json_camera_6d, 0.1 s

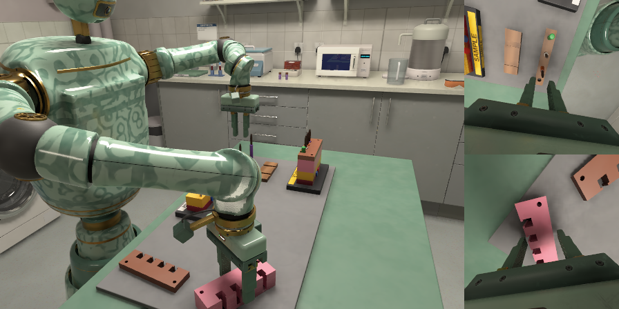R 7 224 565, 3 92 39, -56 -31 77, 61. L 27 -70 1030, 3 92 39, -92 -13 37, 24. Base. Camera 468, -3 -92 -39
{"right": {"position": [0.007, 0.224, 0.565], "rotation": [-0.828, 0.241, -0.507, -0.560, -0.306, 0.770], "gripper": 0.061}, "left": {"position": [0.027, -0.070, 1.030], "rotation": [-0.390, 0.372, -0.842, -0.920, -0.126, 0.370], "gripper": 0.024}, "base": [0.000, 0.000, 0.000]}

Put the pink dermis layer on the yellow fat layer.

{"right": {"position": [0.007, 0.225, 0.567], "rotation": [-0.828, 0.241, -0.507, -0.560, -0.305, 0.770], "gripper": 0.061}, "left": {"position": [0.028, -0.070, 1.031], "rotation": [-0.389, 0.371, -0.843, -0.921, -0.124, 0.370], "gripper": 0.024}, "base": [0.000, 0.000, 0.000]}
